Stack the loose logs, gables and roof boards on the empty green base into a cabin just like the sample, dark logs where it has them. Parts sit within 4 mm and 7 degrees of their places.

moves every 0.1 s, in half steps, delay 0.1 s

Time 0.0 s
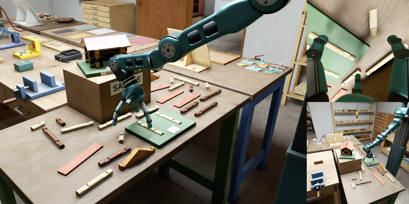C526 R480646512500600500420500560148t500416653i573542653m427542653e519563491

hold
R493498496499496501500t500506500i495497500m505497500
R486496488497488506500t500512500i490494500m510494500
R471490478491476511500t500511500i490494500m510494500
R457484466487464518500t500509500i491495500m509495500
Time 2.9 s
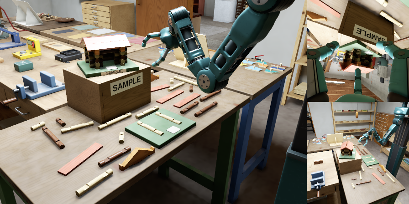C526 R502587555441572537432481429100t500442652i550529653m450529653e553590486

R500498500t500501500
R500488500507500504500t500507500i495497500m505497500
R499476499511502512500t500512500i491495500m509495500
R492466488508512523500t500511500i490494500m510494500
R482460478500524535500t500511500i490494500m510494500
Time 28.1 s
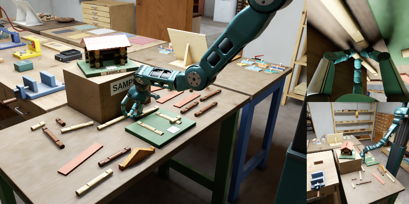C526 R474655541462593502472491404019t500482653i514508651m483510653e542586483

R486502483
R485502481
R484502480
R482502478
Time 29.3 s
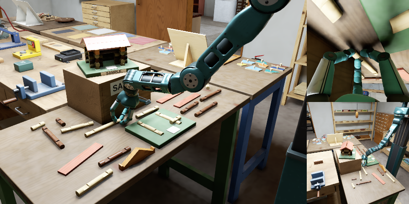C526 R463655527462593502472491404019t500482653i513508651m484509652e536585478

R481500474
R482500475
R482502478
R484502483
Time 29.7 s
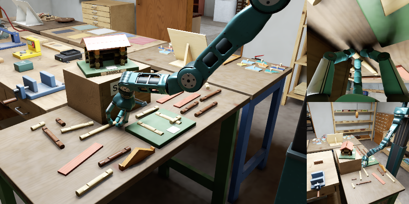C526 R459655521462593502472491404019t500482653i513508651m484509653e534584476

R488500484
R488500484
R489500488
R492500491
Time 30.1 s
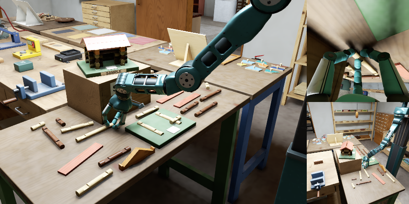C526 R456655517462593502472491404019t500482653i513508651m484509652e532583475

R495502494
R496502496
hold
hold
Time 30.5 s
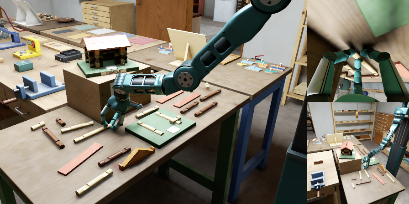C526 R455655516462593502472491404019t500482653i513508651m484509652e530582474

hold
Rt500501499m501499499
Rt500501500m500500501
Rt500499500i501501500m499501500
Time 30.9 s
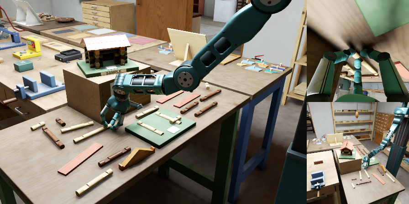C526 R455655516462593502472491404019t500481653i513508651m484509652e530582474

Rt500498500i502501500m498501500
Rt500497500i503502500m498501500
R500500500t500497500i503502500m497502500
Rt500496500i505503501m495503500
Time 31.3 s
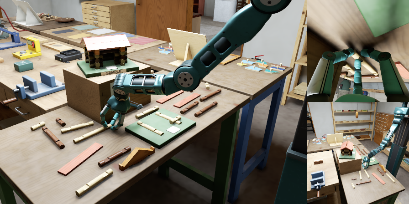C526 R455656516462593502472491404023t500479653i515509651m482510652e531582474

Ri505503501m496502500
Rm498501500
hold
hold
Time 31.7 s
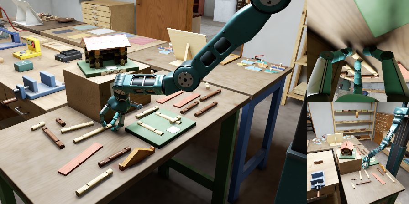C526 R455655516462593502472491404033t500476653i521512652m478513653e531582474

R500498500
R500494500
R500490500
R500484500
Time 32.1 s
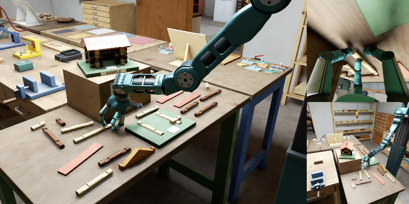C526 R455654516462593502472491404033t500475653i521512652m478513653e531583474

R500480500
R503472500499500499500
R511460500500502497500
R533454500497504494500t500495500i505503500m496502500
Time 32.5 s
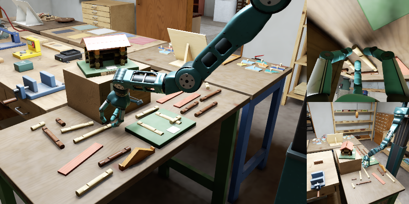C526 R455649516463593502472490404033t500475653i521512652m478513653e532583474

R562454499493508490500
R591462500492510486500
R612472499491512481500
R623484499489514480500
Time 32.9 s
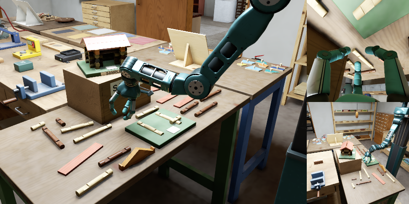C526 R471640516471596500465489407042t500471653i526515652m474515653e540589472

R626492499491516479500
R626498499491516479500
R625500498491514479500
R626504499492514477500
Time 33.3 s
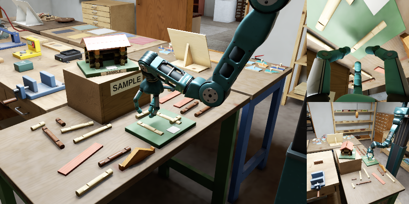C526 R502638515486599495452489413043t500471653i526515652m474515653e556596469

R626506499492516477500
R616508500494516479500
R595510498496512482500
R571512499498508486500
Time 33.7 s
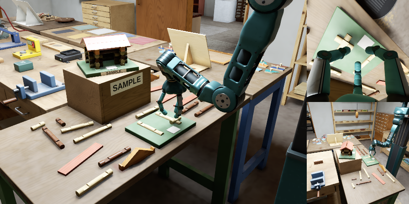C526 R524639515498600492443492418043t500471653i526515652m474515653e564598466

R544514500497506491500
R523514501499504493500
R508508500
hold
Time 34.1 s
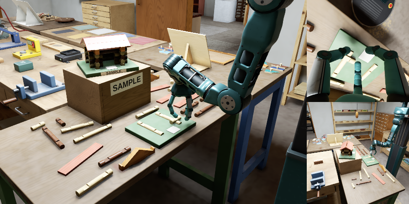C526 R533642515504599490439495421043t500471653i526515652m474515653e568599464

hold
B500500501
B500500509
B500500524
B500500541
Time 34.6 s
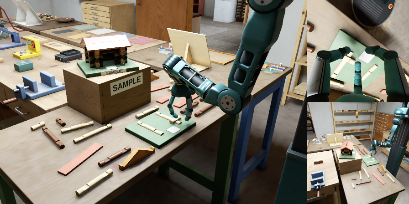C526 R532642514505599490440495420043t500471653i526515652m474515653e568599464

R499500499500498500500 B500500554
B500500563
R499500498 B500500567
B500500567
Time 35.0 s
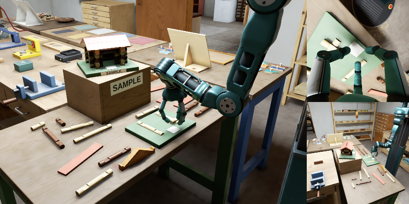C526 R522642504506599491453495412043t500471653i526515652m474515653e565599459

B500500562
B500500551
B500500537
B500500521
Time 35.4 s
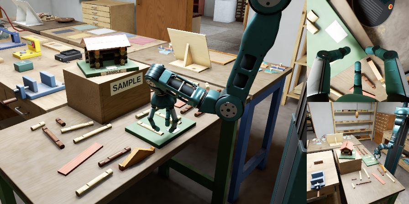C526 R512642489508599493470495405043t500471653i526515652m474515653e562599453

B502500507
R501500502 B510500500
B521500499
B533500499
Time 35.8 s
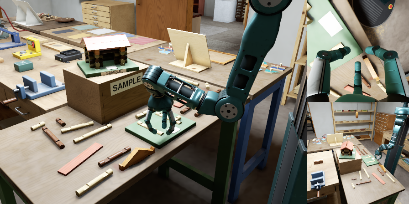C526 R509642486507599493474495404043t500471653i526515652m474515653e560599453

B543500499
B552500499
B558500500
B562500500
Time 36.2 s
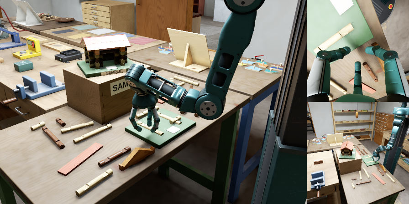C526 R492642491508599493474495404043t500471653i526515652m474515653e543599457

B565500500
B566500500
R498500501 B562500500
B558500500
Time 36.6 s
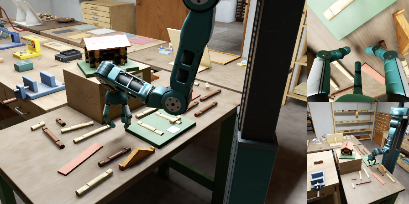C526 R465642498508599493474495404043t500471653i526515652m474515653e516599464

B552500500
B543500500
B533500500
B522500500
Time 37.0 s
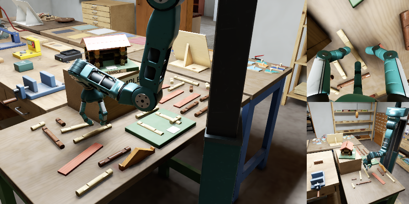C526 R442642504508599493474495404043t500471653i526515652m474515653e494599470

B510500500
hold
hold
R506516498 B500500500
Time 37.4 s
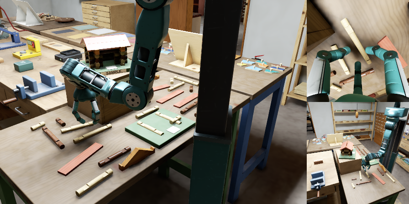C526 R437642506508599493474495404043t500471653i526515652m474515653e489599472

R503536497
R499546496500502500500
R499546498
R502540499501500502500
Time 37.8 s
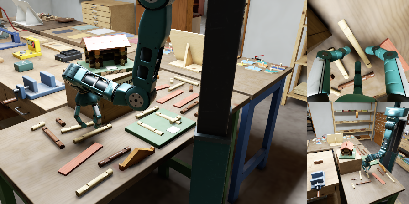C526 R437648505508599493473495404043t500471653i526515652m474515653e490599471

R504534499
R502524499
R500516500t500503500i498499500m503499500
Rt500509500i493496500m507496500
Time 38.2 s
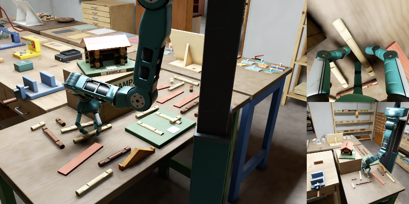C526 R438656505507599493473495404043t500471653i526515652m474515653e491600471

Rt500504500i497498500m503499500
Rt500505498i494497498m506496498
Rt500505498i494496498m507496498
hold
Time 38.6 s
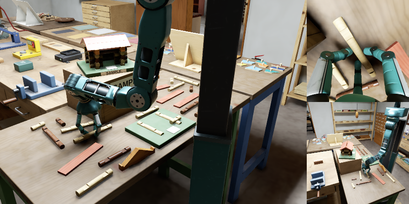C526 R438657505507600493473495404031t500477652i521512652m479512652e491600470

Rm504498499
hold
hold
R502488499
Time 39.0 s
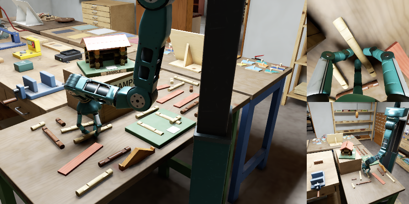C526 R438657505507600493473495404026t500480651i520512652m483510651e491600470

R506472498
R515456500
R532444500
R565444502500498500500
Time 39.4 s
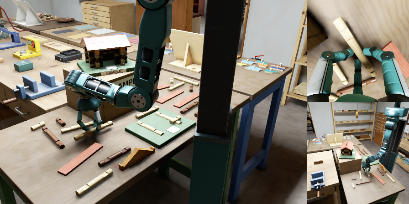C526 R439651505507600493473495404026t500480651i520512652m483510651e493600470

R597452505
R616468510499498498500
R623482518499498498500
R619492528
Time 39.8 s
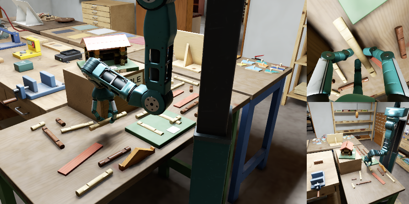C526 R458641506507600493475495403026t500480651i520512652m483510651e506600465

R606498535500498500500
R593502541501496497500
R582506543
R575510548502498499500
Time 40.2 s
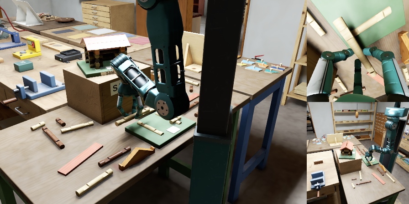C526 R481640513507599492476494403026t500480651i520512652m483510651e515598452

R570512552502498499500
R562516549
R551520542
R533526530
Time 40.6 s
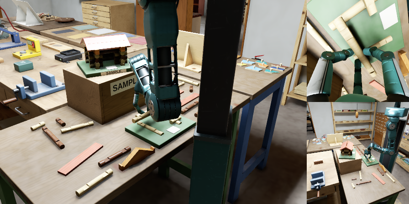C526 R496642523507599493477494403026t500480651i520512652m483510651e509598449

R517524517
R507514508502498499500
hold
hold
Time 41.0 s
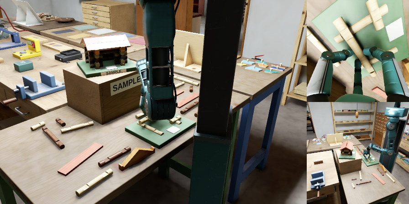C526 R502647528507600493478495403026t500480651i520512652m483510651e506599450

hold
R496506501
R495510504498502501500
R495510504
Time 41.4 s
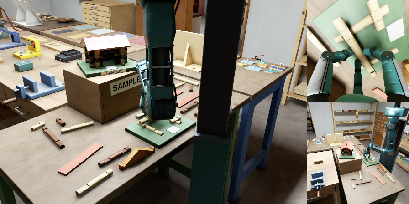C526 R501648528507600493478495402026t500480651i520512652m483510651e506599450

R494510502
R498510501
R500510500
hold
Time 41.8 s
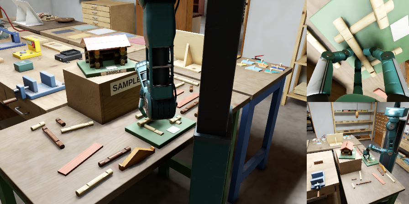C526 R500650528507599492478494403026t500480651i520512652m483510651e506599451

R500504500
R499502498
R499502496498500501500
R497502499
